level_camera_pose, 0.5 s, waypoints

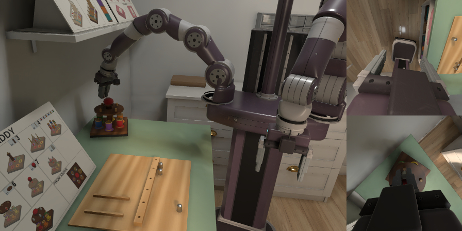R -326 423 1172, -27 94 21, 61 0 79, 16. L 297 395 558, 0 100 0, -93 0 36, 94. Base. Camera 1377, 2 41 91, 100 -4 0
R419606543473594521561500579016 L574599390500600500407500536094 B500500500

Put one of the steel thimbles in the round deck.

R417611544480597515559500581000
